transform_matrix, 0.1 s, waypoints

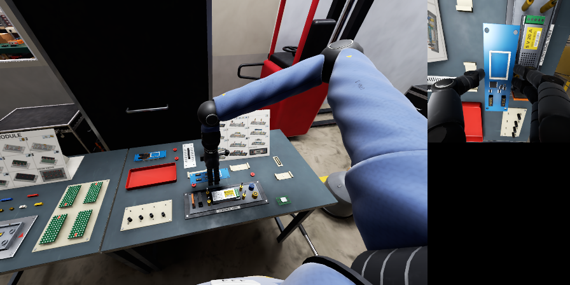R 601 -104 117, 0 0 -100, -100 1 0, 55, tips 0 -40 176, 15 38 178, -15 38 178. Base. Head -12 43. Camera 138 -22 782, 71 -14 -68, -20 -98 0
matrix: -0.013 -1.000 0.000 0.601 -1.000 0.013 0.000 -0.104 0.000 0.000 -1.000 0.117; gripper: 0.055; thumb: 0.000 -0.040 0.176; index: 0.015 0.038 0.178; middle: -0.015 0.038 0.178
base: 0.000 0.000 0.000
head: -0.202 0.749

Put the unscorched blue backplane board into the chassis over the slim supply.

matrix: -0.012 -1.000 -0.016 0.547 -1.000 0.012 -0.006 -0.134 0.007 0.016 -1.000 0.122; gripper: 0.041; thumb: 0.000 -0.029 0.174; index: 0.015 0.030 0.177; middle: -0.015 0.031 0.177
base: 0.000 0.000 -0.001
head: -0.204 0.750
